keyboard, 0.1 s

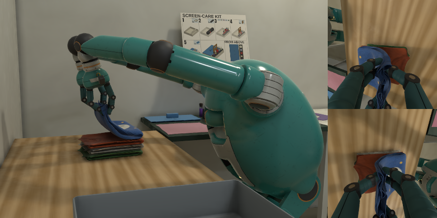R -250 184 1364, 28 96 8, 88 -29 38, 2, tips 0 -12 146, 12 7 148, -12 8 148. L -203 183 1248, 24 96 14, -89 28 -37, 0, tips 0 11 146, 12 -7 149, -12 -7 148. Base. Camera 357, 0 14 99, 100 0 0

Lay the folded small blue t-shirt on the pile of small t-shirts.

R> a2 f3 s1 x2 L> a2 f3 s1 x1
